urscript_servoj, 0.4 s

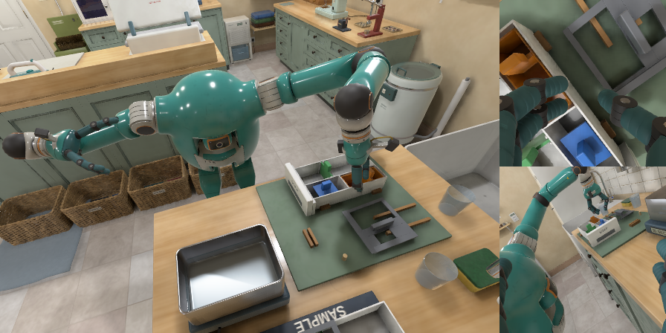R joints 1 72 61 122 -19 68 -115, 320 -272 238, 17 98 -7, 89 -19 -41, 126, tips 0 -75 146, 12 74 147, -12 74 147. L joints 141 90 -96 104 -82 99 7, 507 369 111, 11 24 -97, 84 -54 -3, 27, tips 0 23 145, 12 -21 146, -12 -21 146. Torso joints 368. Base. Camera 880 54 598, -72 6 -69, 17 98 -10
servoj([0.0172, 1.2626, 1.0564, 2.1294, -0.3351, 1.1922, -2.0047]) # right
rq_move(0) # right
set_thumb([0.000, -0.075, 0.146]) # right
set_index([0.012, 0.074, 0.147]) # right
set_middle([-0.012, 0.074, 0.147]) # right
servoj([2.4693, 1.5724, -1.6740, 1.8085, -1.4247, 1.7356, 0.1242]) # left
rq_move(201) # left
set_thumb([0.000, 0.023, 0.145]) # left
set_index([0.012, -0.021, 0.146]) # left
set_middle([-0.012, -0.021, 0.146]) # left
set_torso([0.368])
set_base([0.000, 0.000, 0.0000])

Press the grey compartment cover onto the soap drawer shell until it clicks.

servoj([0.0176, 1.2618, 1.0550, 2.1293, -0.3354, 1.1926, -2.0058]) # right
servoj([2.4249, 1.4478, -1.7028, 1.5994, -1.4479, 1.7643, 0.3165]) # left
rq_move(200) # left
set_index([0.012, -0.022, 0.146]) # left
set_middle([-0.012, -0.022, 0.146]) # left
